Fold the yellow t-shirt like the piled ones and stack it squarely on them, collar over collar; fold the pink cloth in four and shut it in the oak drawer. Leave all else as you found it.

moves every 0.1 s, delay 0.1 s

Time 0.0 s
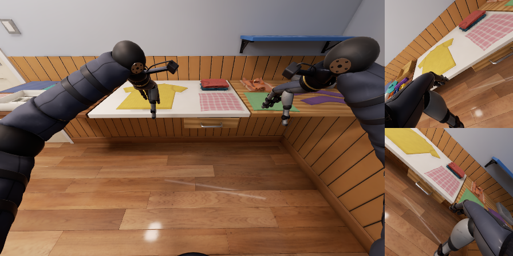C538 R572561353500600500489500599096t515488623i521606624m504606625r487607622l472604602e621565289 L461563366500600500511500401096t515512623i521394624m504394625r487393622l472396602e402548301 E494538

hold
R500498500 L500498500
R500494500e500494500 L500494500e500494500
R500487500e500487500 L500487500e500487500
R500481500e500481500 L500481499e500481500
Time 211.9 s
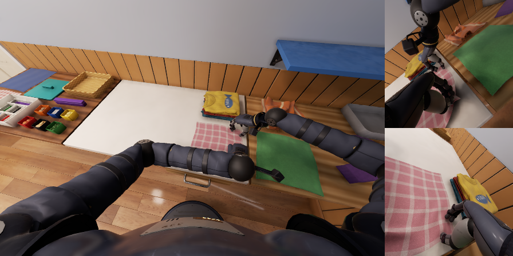C553 R557641352500600500436501577033t515523624i524571626m506571625r490540566l478539560e625577276 L548634308508600501466504406000t517456622i524444625m506449623r489457556l478458551e457603302 E500553

Rt501519495i499489498m500490497
R500504499500500500500t501515495i499491498r500500497l501501497
Rt500509498m500494499r500500497l501501497
Ri500496500m500496500
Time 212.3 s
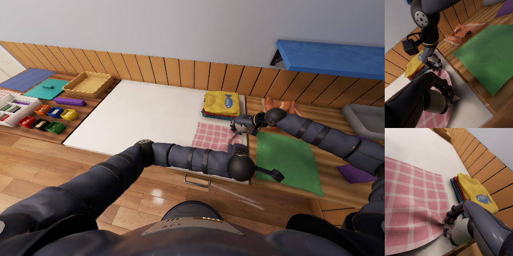C553 R557642352500600500436500577002t517542619i522559623m506561622r490540562l479540556e625577275 L548634308508600501466504406000t517456622i524444625m506449623r489457556l478458551e457603301 E500553

R500503500t500501501i500498501r500500497l500500498
Rl500500498
R501504500t500499501r500501497l500500498
R501505499t499498502i501500501m500499501l500501498
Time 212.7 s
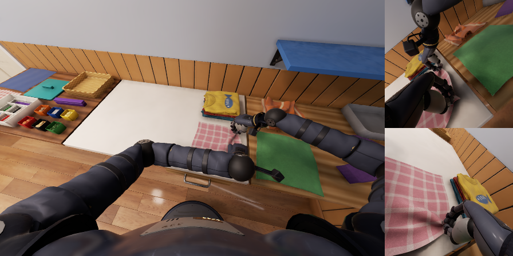C553 R557642352500600500436500577000t516543621i522557623m506558623r490540559l479540553e625577276 L548634308508600501466504406000t517456622i524444625m506449623r489457556l478458551e457603301 E500553

Rt499496502i501501501m500500501r500501498
R501505499t500500501i500500501m500499501r500501499
Ri500499500l500501499
R500505499500500500500t500502500i500498500m500498500r499502499
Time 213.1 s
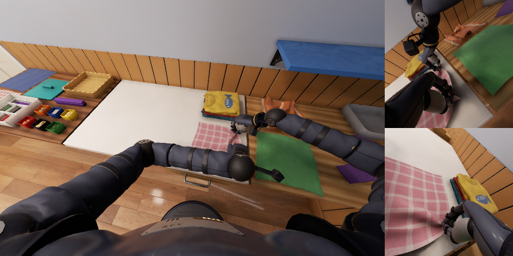C553 R557642352500600500436500577000t516542622i523556624m506557624r490541557l479541552e625577276 L548634308508600501466504406000t517456622i524444625m506449623r489457556l478458551e457603302 E500553

Rt500505499i500497500m500496499
Rt500508497i499495499m500495498
R500505499t501511496i499494498m499494497
Rt501513495i499493497m499493497
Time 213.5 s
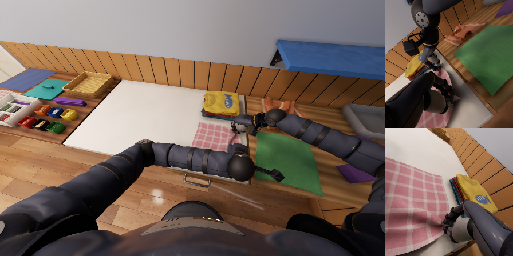C553 R557642352500600501436499577000t516542622i523555624m506555623r490543556l478542551e625577275 L548634308508600501466504406000t517456622i524444625m506449623r489457556l478458551e457603302 E500553

R500504500
hold
R500505500500499500500i499492498
hold
Rt501513495m500495498
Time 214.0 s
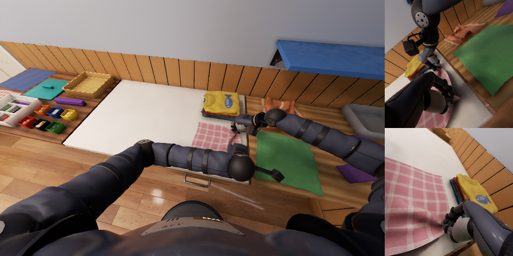C553 R557642352499600501435499576000t516543622i523555624m506553623r490543556l478542551e625577275 L548634308508600501466504406000t517456622i524444625m506449623r489457556l478458551e457603302 E500553

Rm500495498
R500504499i499492497
Rt502513495
R500504499
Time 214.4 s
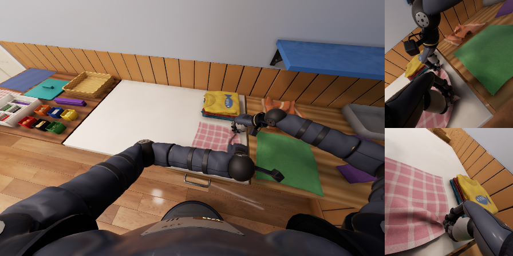C553 R557642352499600501435499576000t515546621i524552624m506551622r490543556l478542551e625577275 L548634308508600501466504406000t517456622i524443625m506449623r489457556l478458551e457603301 E500553

Ri498494498m500496499
R500505499
Rm500496498
Rt502511495
Rt502512495i499493497
R501504499
R500503499
R499501498499501500500m499496498
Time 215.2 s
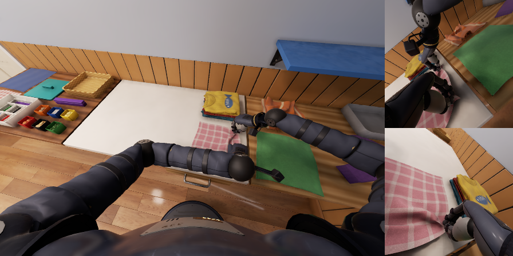C553 R557642352499600501435499576000t515546622i524552624m506550623r490543556l478542551e625577275 L548634308508600501466504406000t517456622i524443625m506449623r489457556l478458551e457603301 E500553

R498499497
R498496498
R499493499
R499492499
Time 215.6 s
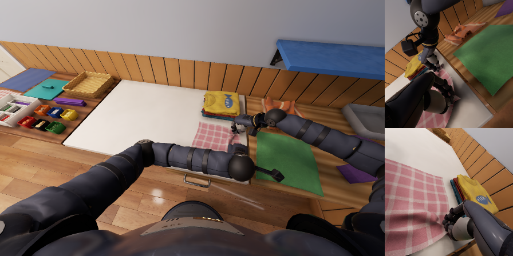C553 R556640351499600500436499577000t516547621i524552624m505550623r490543556l478542551e625577275 L548634307508600501466504406000t517456622i524444625m506449623r489457556l478458551e457603301 E500553

R498491498r500500499
R496491499500500499500 L499499500
R495495500500500497500
L499499501
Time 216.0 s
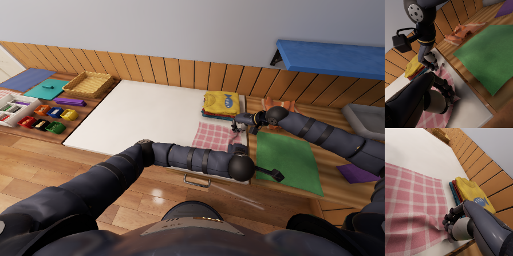C553 R555637351500600500436500577000t516547621i524552624m505550623r490543556l478542551e625576276 L547634308508600501466504406000t517456622i524444625m506449623r489457556l478458551e457603301 E500553

hold
R500500500
Rt500503498i498497499m500499500r500501498l500501498
Rt500501499i499499500l500500499
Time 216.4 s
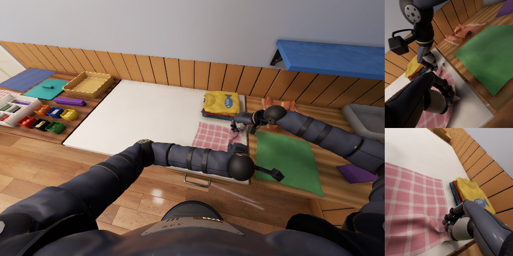C553 R555637351502600500436501577000t516547621i524552624m505550623r490543556l478542551e625576276 L547634308508600501466504406000t517456622i524444625m506449623r489457556l478458551e457603301 E500553

Rt499490503i501510503m500495494r500501499l500500499
Rt499470506i500528505m499489478r500499502l500499501
Rt497455504i494545500m499491462r500499503l500499503
Rt499455499i494536497m500499460r500496507l501498507
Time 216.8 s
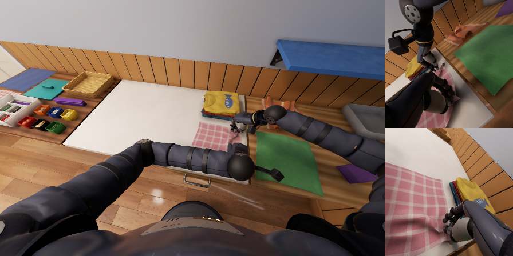C553 R555637351502600500436501577014t515528626i525573629m505542608r490543555l478542550e625576276 L547634308508600501466504406000t517456622i524444625m506449623r489457556l478458551e457603301 E500553

Rt501467496i496521496r500498509
Ri497513496m501502493
Rt501493498i496510497m501501497l500500502
Rr500500502l500500502
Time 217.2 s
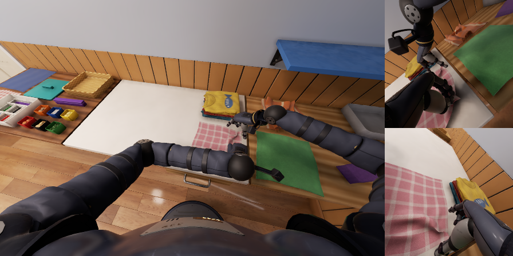C553 R555637351502600500436501577068t515488623i518600626m505543577r490540564l478540557e625576276 L547634308508600501466504406000t517456622i524444625m506449623r489457556l478458551e457603301 E500553

Rt500507501i498494500l501499503
Rt500516502i499488501l501499502
R500500499t500516501i500489500
Rt500513500
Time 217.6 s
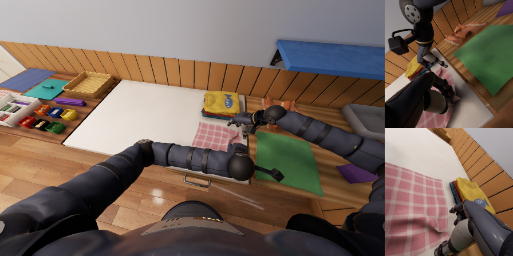C553 R555637351502600500436501577054t515498625i515592627m506544574r490540566l479539560e625576276 L547634308508600501466504406000t517456622i524444625m506449623r489457556l478458551e457603301 E500553

R501500499500499500500t500511500i500493499
R501500499t500514500i500489500
R501501499t500513500i500488500
Rt500510500i500488500
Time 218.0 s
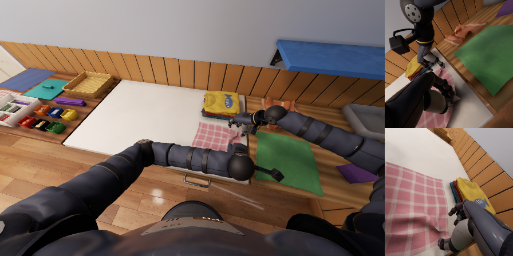C553 R555637351502600500435501576033t515514625i515582626m506544574r490540566l479539560e625576275 L547634308508600501466504406000t517456622i524444625m506449623r489457556l478458551e457603301 E500553

R500501498500499501500t500498500i500498500
Rt500505499i500492499m500500499r500500499l500500499
R501500499t500503500i500495500m500500501r500501500l500501500
R501500499500499500500m500500501r500501500l500500501
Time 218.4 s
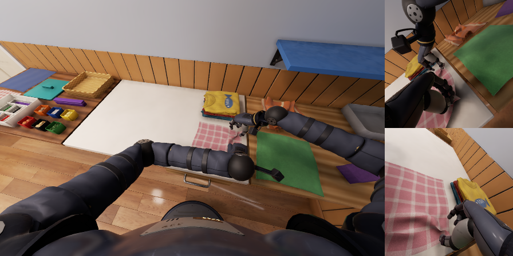C553 R555637350501600500435500576023t515520624i515573625m506544574r490540566l479539559e625576275 L547634308508600501466504406000t517456622i524444625m506449623r489457556l478458551e457603301 E500553

Rt500503500i500497500m500500501l500500501
R500501498t500511498i501489498m500500497r500500498l500500498
Rt499500500i499500500m501500500r500499500l500500499
R500500498500499500500m500500501
